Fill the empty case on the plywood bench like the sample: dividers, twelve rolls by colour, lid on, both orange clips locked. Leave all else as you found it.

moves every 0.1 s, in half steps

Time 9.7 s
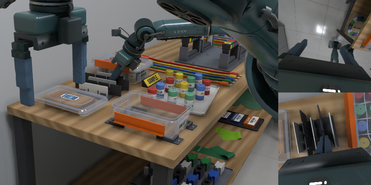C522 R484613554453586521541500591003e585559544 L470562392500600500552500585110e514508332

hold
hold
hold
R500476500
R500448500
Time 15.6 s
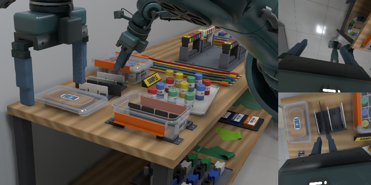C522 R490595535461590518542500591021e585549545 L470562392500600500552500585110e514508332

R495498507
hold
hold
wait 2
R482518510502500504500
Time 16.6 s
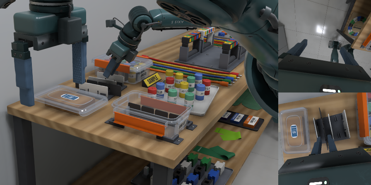C522 R481604539455587521542500591021e580554541 L470562392500600500552500585110e514508332

R481544508
R493538504
R498532501
R501518502
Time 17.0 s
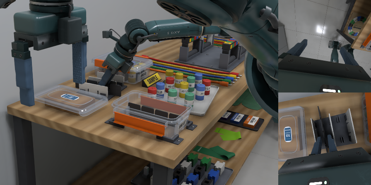C522 R478612540454586521541500591021e578558540 L470562392500600500552500585110e514508332

hold
hold
R499498498500500500479
hold
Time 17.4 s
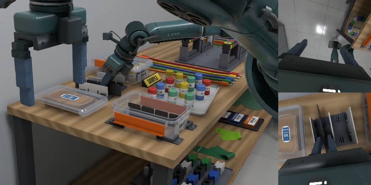C522 R478613540454586521541500591020e578558540 L470562392500600500552500585110e514508332

R500500500
hold
hold
hold
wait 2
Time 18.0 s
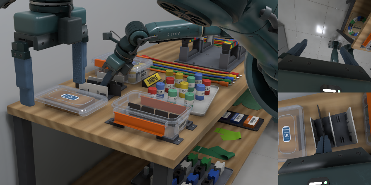C522 R478613540454586521541500591002e578558540 L470562392500600500552500585110e514508332

R500478500
R500452500
R500426500
R503414494
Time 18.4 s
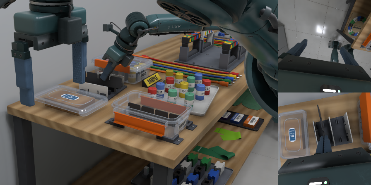C522 R478604540454586522542500591002e578554541 L470562392500600500552500585110e514508332

R516424471500502500500
R533442448
R547470427500504500500
R554494416500504500500
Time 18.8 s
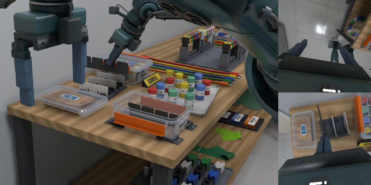C522 R483591533453586522543500590002e581548543 L470562392500600500552500585110e514508332

R557508412500504500500
R559510411500506500500
R557510412
R556510410499504498500
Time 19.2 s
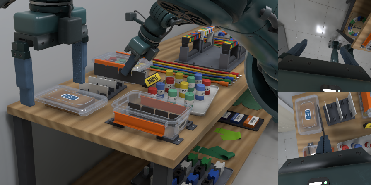C522 R497592511454585525546500589002e583548544 L470562392500600500552500585110e514508332

R556508410499506498500
R557508412e473516480
R557506412500504500500e471514480
R554506416498504501500
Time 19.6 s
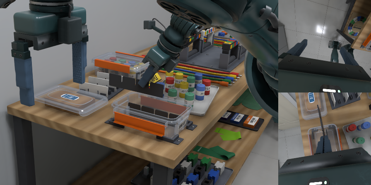C522 R510594492455585526550500587002e577551540 L470562392500600500552500585110e514508332

R546506429500504500500
R533506448499504498500
R518502470
R506500490
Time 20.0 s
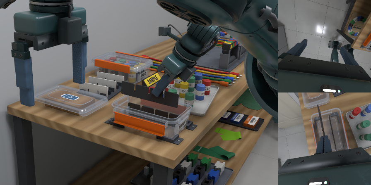C522 R517595481456585527552500586002e571552535 L470562392500600500552500585110e514508332

hold
hold
hold
R500528500
R500554500
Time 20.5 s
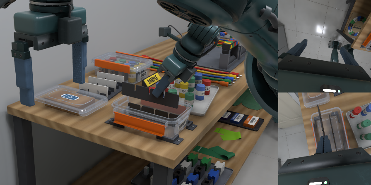C522 R517597480456586527552500586002e572553535 L470562392500600500552500585110e514508332

R500556500
R501544502
R500536500
R500530500
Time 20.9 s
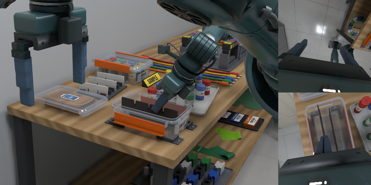C522 R517608481456585527552500586002e572558535 L470562392500600500552500585110e514508332

R502516499
hold
R500500500
hold
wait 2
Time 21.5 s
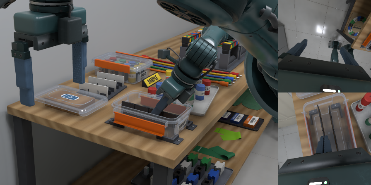C522 R517610481456585527552500586002e573559535 L470562392500600500552500585110e514508332

R500508500
R500518500
R500522500
R500518500500500500510
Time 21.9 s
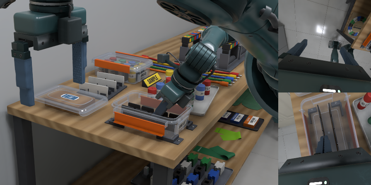C522 R517613481456585527552500586003e573561535 L470562392500600500552500585110e514508332

R500510500
R500504500
hold
hold
hold
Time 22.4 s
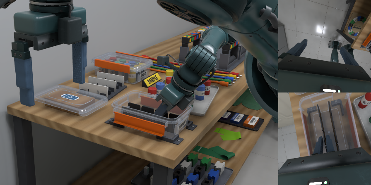C522 R517614481456586527552500586012e573561535 L470562392500600500552500585110e514508332

R500470500
R497438504
R487426518500498500500
R474434539499496498503
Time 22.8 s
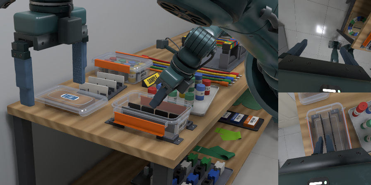C522 R516602483455586526551500586012e573555536 L470562392500600500552500585110e514508332

R459456563498496496500
R450478580498496496500
R447492586498494496500
R447494586498494496504
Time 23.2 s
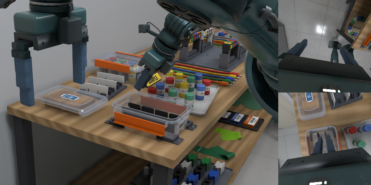C522 R505597500457587523548500588019e580550542 L470562392500600500552500585110e514508332

R445492587498494496500
R444492585498494496500
R445492587498494496500
R447492583498494496503
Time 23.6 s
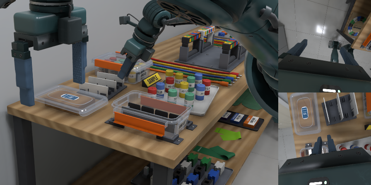C522 R493595519459589519544500590022e582549543 L470562392500600500552500585110e514508332

R456492570498494496500
R466496550
R483498527
hold
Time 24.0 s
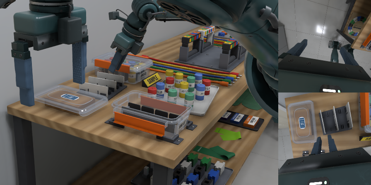C522 R487595528460590518542500591022e580548542 L470562392500600500552500585110e514508332

hold
hold
R500500500
hold
R485508506501500502500
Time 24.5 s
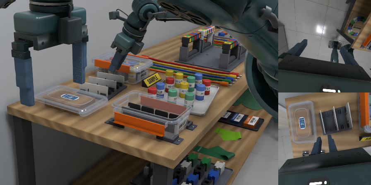C522 R487594528460590518542500591022e580548542 L470562392500600500552500585110e514508332

R462524518503500505500
R442538527504500507500
R431544533505500509500
R438546529505500509500
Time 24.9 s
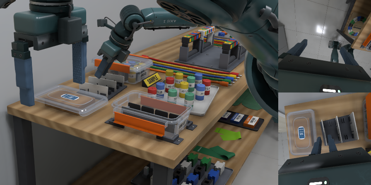C522 R474603534455587520542500591022e574552537 L470562392500600500552500585110e514508332

R455550522504500507500
R474548512
R489542504
R498526501
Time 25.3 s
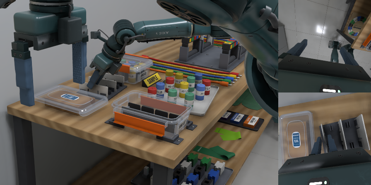C522 R469612536454586521542500591022e569557532 L470562392500600500552500585110e514508332

R500512500
hold
R500500500
R500500500500500500478
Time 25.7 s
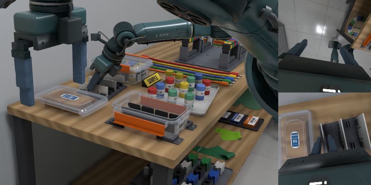C522 R469613536453586521542500591022e569558532 L470562392500600500552500585110e514508332

hold
hold
hold
hold
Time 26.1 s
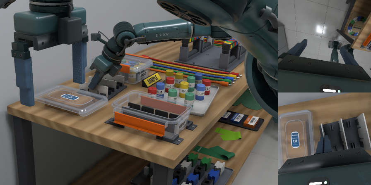C522 R469613536453586521542500591002e569558532 L470562392500600500552500585110e514508332

hold
hold
hold
R500476500
R500452500
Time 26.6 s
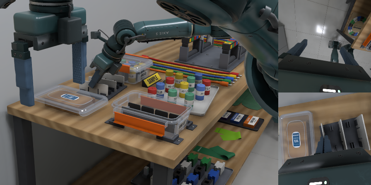C522 R469610536453586521542500591002e570557533 L470562392500600500552500585110e514508332

R500426500
R503416496500502500500
R515422485500514500500
R529444473500526500500e507476508
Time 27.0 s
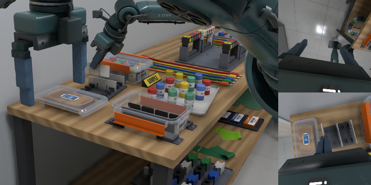C522 R471593534455586525548500588002e570549534 L470562392500600500552500585110e514508332

R536470466502532499500
R540490465502536499500
R539500463500536500500
R541504462500536500500
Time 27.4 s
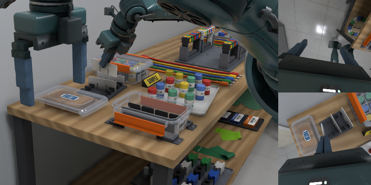C522 R480591526463585536569500572002e571547535 L470562392500600500552500585110e514508332

R541504462499536498500
R539504463499536498500
R540504460500536500500
R542506461500536500500
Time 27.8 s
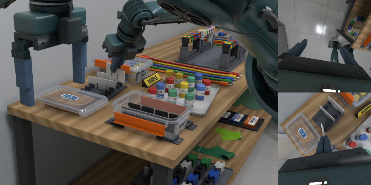C522 R488592519472585544584500554002e568547533 L470562392500600500552500585110e514508332

R542506461500536500500
R541504462499536498500
R540504460499536498500
R542504459500536500500e483492482
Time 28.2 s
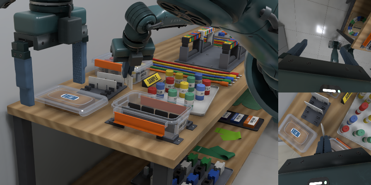C522 R498593509487585550597500526002e565548529 L470562392500600500552500585110e514508332

R542502459500536500500e483480482
R542502459500536500500e483478482
R542504459499536498500e484480479 Le502500499
R542502459499536498500e484482479
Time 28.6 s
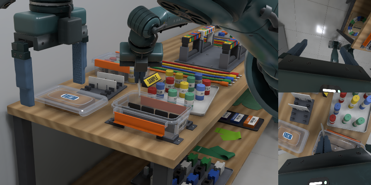C522 R507594501501585552600500499002e562544525 L470562392500600500552500585110e514508332

R542504459500536500500e483486477
R542504459500536500500e488482482
R542504459499536498500e487484480
R542502456500538500500e486484478
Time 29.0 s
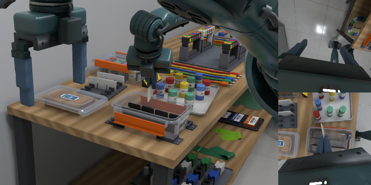C522 R517594492515585550596500473002e559540521 L470562392500600500552500585110e514508332

R542502456500538500500e490480482
R539502458500534500500e489482481
R530502468500528500500e492488486
R522502477499520498500e494492489
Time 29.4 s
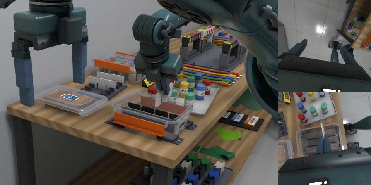C522 R524595484525585546588500452002e557536517 L470562392500600500552500585110e514508332

R512502489499510498500e497494495
hold
R500500500
hold
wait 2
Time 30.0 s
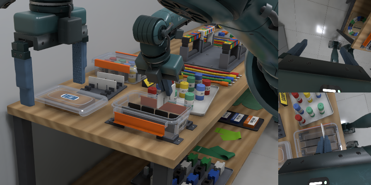C522 R525595483528585545586499449002e556536517 L470562392500600500552500585110e514508332

R503524501499500503500e502490499
R503548501e498486492
R501548502e496486489
R500536500e495484487
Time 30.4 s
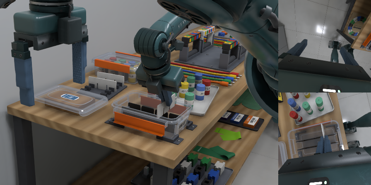C522 R526603483527585545586500449002e556533515 L470562392500600500552500585110e514508332

R500532500498500501500e495486487
R500530500
R500528500
R500528500
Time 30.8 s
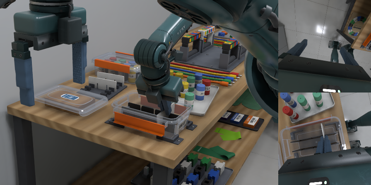C522 R526609483526586544586500449002e555533513 L470562392500600500552500585110e514508332

R500516500
hold
hold
R500512500
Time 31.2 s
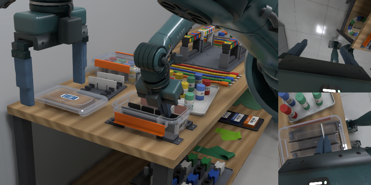C522 R526611483526586544586500449002e555535513 L470562392500600500552500585110e514508332

R500520500500500500510
R500516500
hold
hold
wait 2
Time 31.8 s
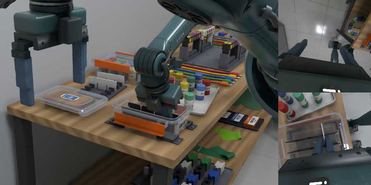C522 R526614483526586544586500449012e554536513 L470562392500600500552500585110e514508332

R500468500
R498436501
R492426514500490500500
R486438528500478500500
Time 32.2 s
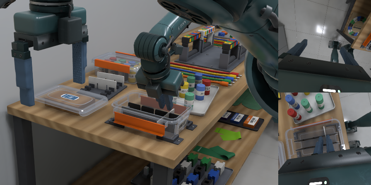C522 R525604484525586545587500451012e556530514 L470562392500600500552500585110e514508332

R479460541498470501500
R477484545497466499503
R476496547499464498500
R476498547499462498500
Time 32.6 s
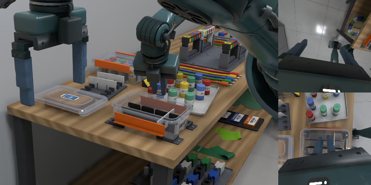C522 R521598492515586548596499471015e560526519 L470562392500600500552500585110e514508332

R475496546497462499500
R475496546498464501500
R475498546498464501500
R475498546497464499503
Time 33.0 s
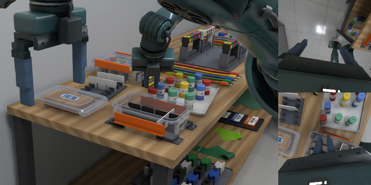C522 R514597503501587549600498502015e565524526 L470562392500600500552500585110e514508332

R475496546497464499500
R477496545498462501500
R477498545498462501500
R476498543497464499500
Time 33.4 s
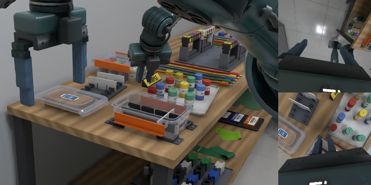C522 R509597513488588546596498529018e572524532 L470562392500600500552500585110e514508332

R474496544497464499500
R474496544498464501500e531496524
R477496545498462501500
R476496543497462499503
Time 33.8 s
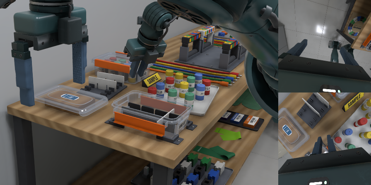C522 R504596523476589540584499554018e578524538 L470562392500600500552500585110e514508332

R476498543497464499500
R476498543498464501500
R477496542500464500500
R477496542500464500500
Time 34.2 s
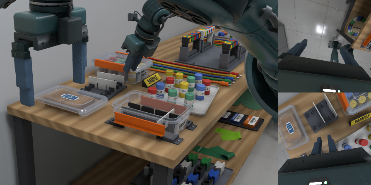C522 R499595531468589532569499572021e584527542 L470562392500600500552500585110e514508332

R477496542498464501500
R479496541497464499500
R483498532499472498500
R489498522500480500500
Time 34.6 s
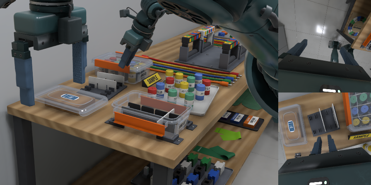C522 R494595540462590520546500589021e587530545 L470562392500600500552500585110e514508332

R494498510
R497500504
R499500498500498500500
R500500500
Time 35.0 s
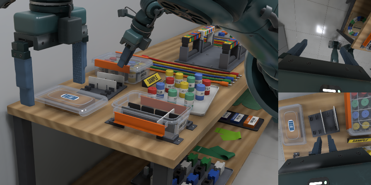C522 R493594542461590518542500591021e588530545 L470562392500600500552500585110e514508332

hold
R496502502
R474516512502500504500
R451532522504500507500
